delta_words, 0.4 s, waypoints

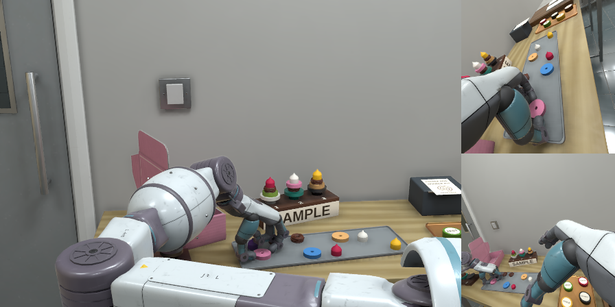R 529 350 1127, -77 62 14, -7 -29 95, 119, tips 21 -14 152, 30 130 154, 6 130 155. L 61 657 1237, 1 100 0, -82 1 -57, 22, tips 24 -28 133, 25 -87 135, 9 -54 91. Base. Camera 660, -1 31 95, 100 2 0

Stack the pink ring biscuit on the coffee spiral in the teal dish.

R right 0 tipaway 0t500500500i500500500 L left 2 up 2 near 1 tipaway 0 close 2t500498499i500502500m500500496 B500500500
